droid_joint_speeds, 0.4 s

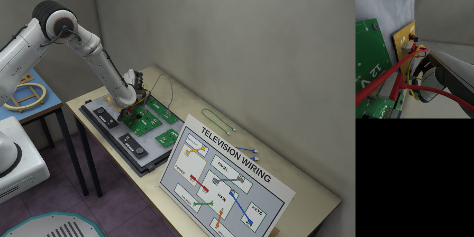R joints -4 54 105 -33 -61 -31, 752 190 52, 83 7 -55, -3 100 8, 0, tips 22 51 154, 27 81 156, 9 64 90, -15 61 79, -32 59 72. Torso joints 585. Base. Camera 105 -854 967, 47 58 -67, 78 -63 0

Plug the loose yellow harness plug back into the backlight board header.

[0.04, 0.09, -0.04, 0.02, -0.16, 0.10, 1.00, 0.000, 0.000, 0.000, 0.000, 0.000, 0.000, 0.000, 0.000, -0.003, 0.000, 0.000, 0.000, 0.000, 0.000, 0.000, 0.000, 0.000, 0.000, 0.000]
